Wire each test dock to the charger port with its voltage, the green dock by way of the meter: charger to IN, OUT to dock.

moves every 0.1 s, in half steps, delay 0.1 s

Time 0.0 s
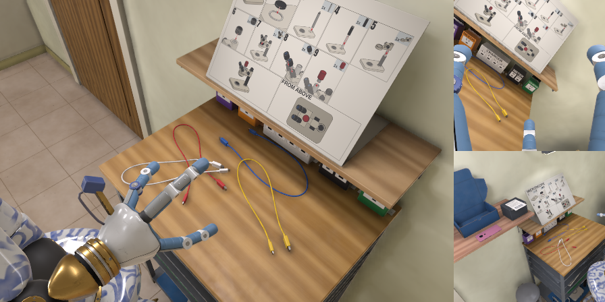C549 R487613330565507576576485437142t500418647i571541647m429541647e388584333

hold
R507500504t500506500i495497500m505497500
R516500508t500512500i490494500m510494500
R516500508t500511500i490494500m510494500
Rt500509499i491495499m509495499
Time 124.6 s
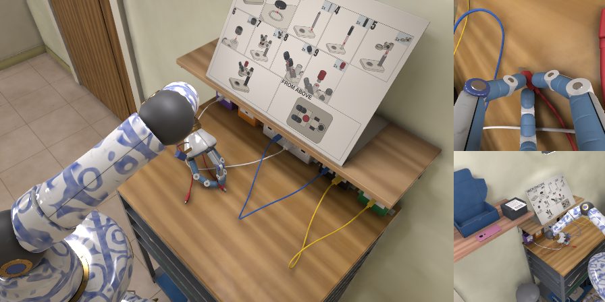C549 R499693395548567444456574551018t500483646i515508646m485507646e477606363

Rt500505500
R500502500t500505500
Rt500505500
Rt500502499i498500500m502500500
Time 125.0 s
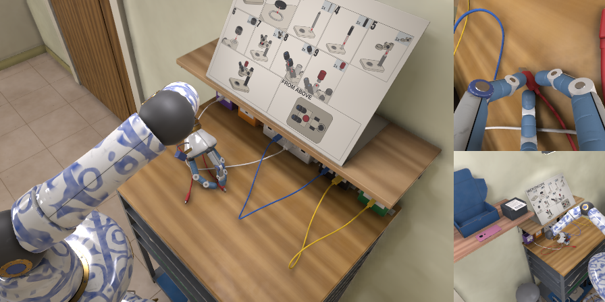C549 R499693395548567444456574551015t500488647i516508646m484507646e477606363

Rt500505497i494497498m506498498
Rt500506497i493497498m507497498
Ri494497498m505498498
Ri497499499
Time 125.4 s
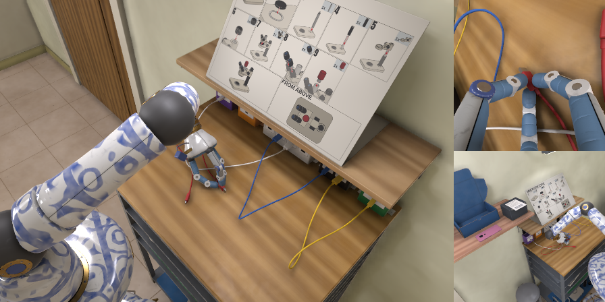C549 R499693395548567443456574550009t500489647i511506645m488506645e477606363

hold
R499502502
hold
R499504502
R497504503
hold
hold
R497504503
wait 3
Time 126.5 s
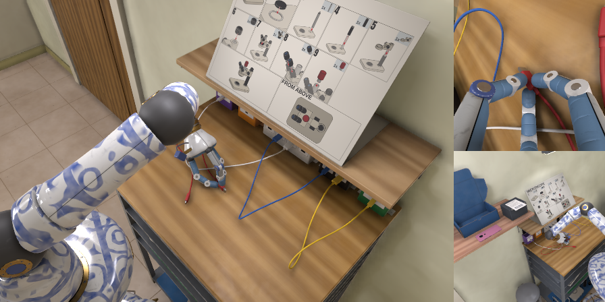C549 R499693395548567443456575550009t500488647i511505645m488505645e477606364

R499498502
R497490503
R497478503
R496470505t500506497i496497498m504497498e487476500
R496478502t500506497i495496497m505496497e489480501
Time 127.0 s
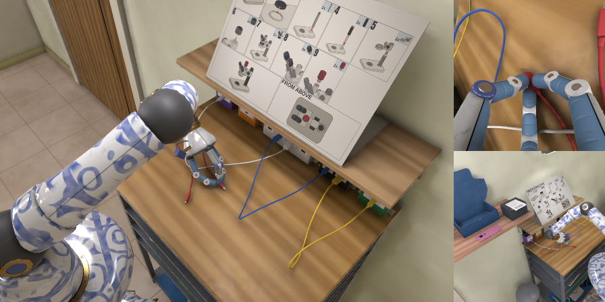C549 R498690396548567444456574550008t500491646i511507645m489507645e476603363

Rt500506497i493495496m506495497e494490501
Rt500507497i492495496m507495497
Rt500508496i491495495m508495496
Ri491495495m509495495
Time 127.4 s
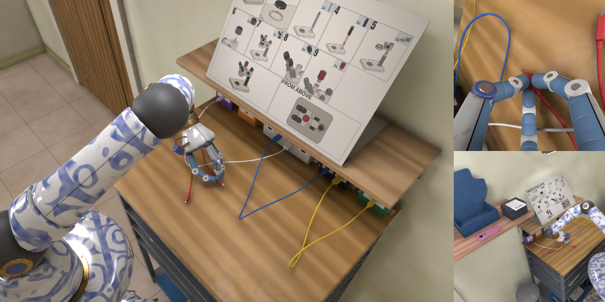C549 R498689396548567444456574551006t500492646i510505645m489505645e475602363

R500498500500498500500t500509495i490494494m510494494
R502490501499490502500i489494493m511494493
R503480500496482502500t500510494i487493492m512494493
R501470498493472502500t500511494m513493493
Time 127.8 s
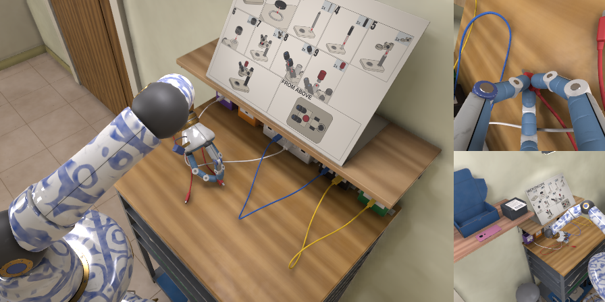C549 R498687396550567446453574548004t500492645i510505644m490505644e474600362

R503464500490466502500t500511493i486492491m514493492
R506462499486464501500t500512493i485492490m515492491
R507466501484464500500i483492489m515492490
R504470501483466499500t500513492i482491488m516491489
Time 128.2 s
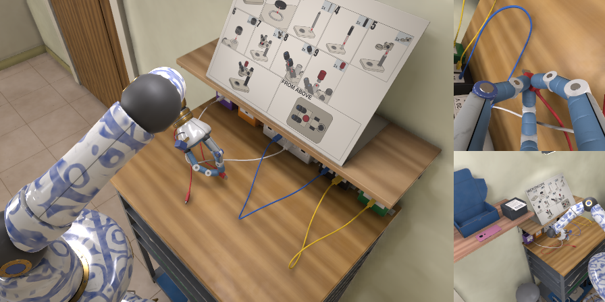C549 R499680396562563454442577528004t500493645i510505644m490505644e471593359

R504472501483466496500t500514492m517491489
R503476503483466496500i482491488e489482491
R503478503481468495500e492486494
R503480503479468493500
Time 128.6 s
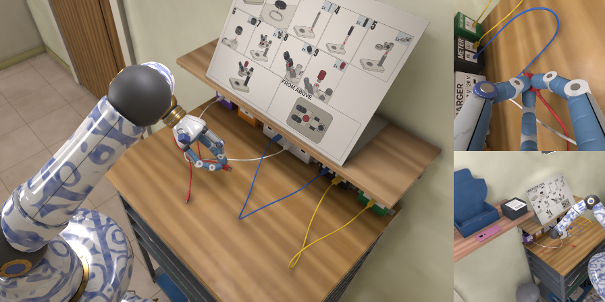C549 R500674397574557463440580503003t500494645i510505644m490505644e469589357

R503482503478468492500
R500486503478470492500
R500488503478470492500
R502488504476470491500t500513492i481491488m518492488
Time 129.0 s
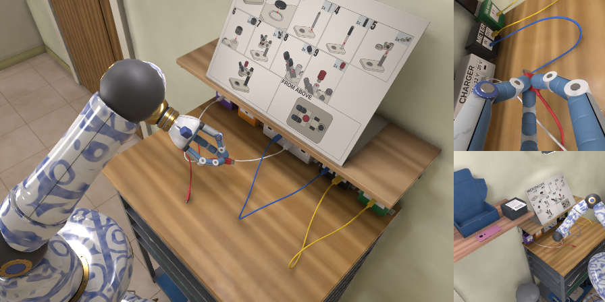C549 R501670398584547473447581477003t500494645i510505644m490505644e466586358

R502488504475472490500
R501492506475472490500
R502494504475472490500
R502494504476472488500
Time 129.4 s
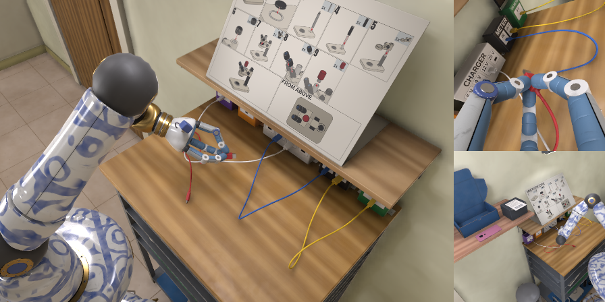C549 R502668399592537483460578452003t500494645i510505644m491505644e464584359

R502494507476474488500e498502506
R502496507475476487500
R502498507473476488500
R501498508472474487500
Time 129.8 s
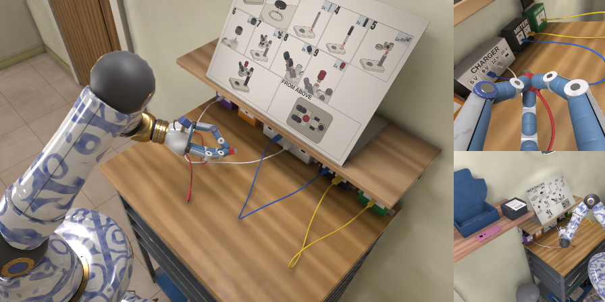C549 R502667401596526495478570432003t500494645i510505644m491505644e463585361

R502498510472474487500
R503502513473476486500
R504502514473478486500
R504504514472478487500
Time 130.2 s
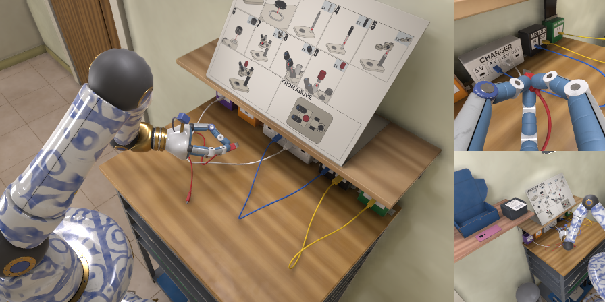C549 R503666404598517508498555417003t500494645i510505644m491505644e462586364

R504506517472478487500
R506510521469480487500i480492487m519493488
R510512526469482487500
R513514531468482489500i479491486m520492487
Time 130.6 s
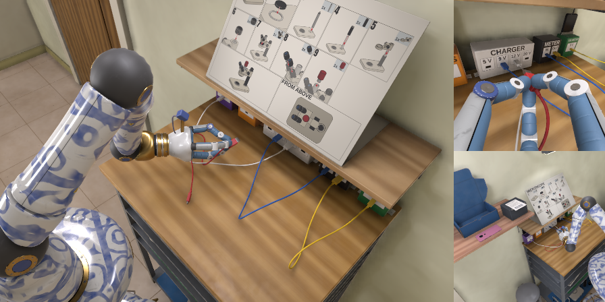C549 R504668408597511520515534407003t500494645i510505644m491505644e461588367

R516518537466484490500t500514491i478490484m521491485
R526528550465488492500t500515490i476490483m523490484
R534536562465492495500t500517489i474488481m525489482
R546544569469498500500t500518488i473487479m526488480
